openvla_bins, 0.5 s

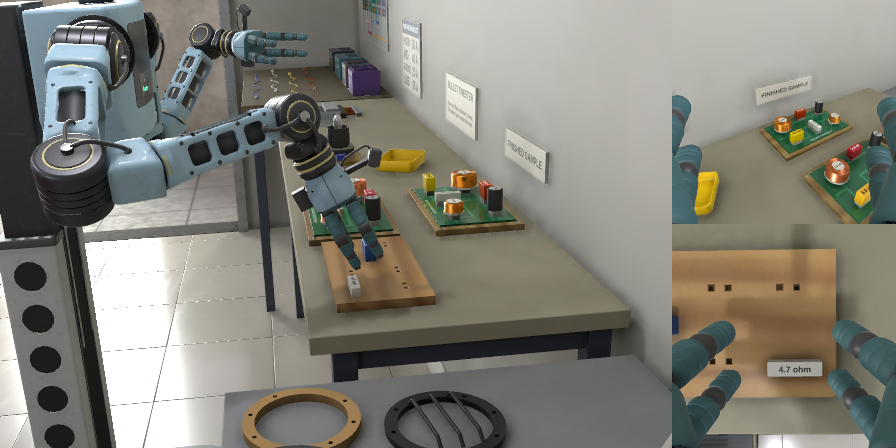R 38 32 1170, 46 82 32, 10 32 -94, 60, tips 19 -38 131, 19 38 131, -19 39 131, -19 -38 131. L -110 -393 1749, 88 17 -43, -47 31 -83, 112, tips 19 66 131, 19 -66 131, -19 -66 131, -19 66 131. Base. Camera 483, -5 -95 -31

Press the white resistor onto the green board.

129 136 129 128 128 128 138 128 128 128 128 128 128 128 128 128 128 128 128 128 128 128 128 128 128 255 128 128 128 128 128 128 128 128 128 128 128 128 128 128 128
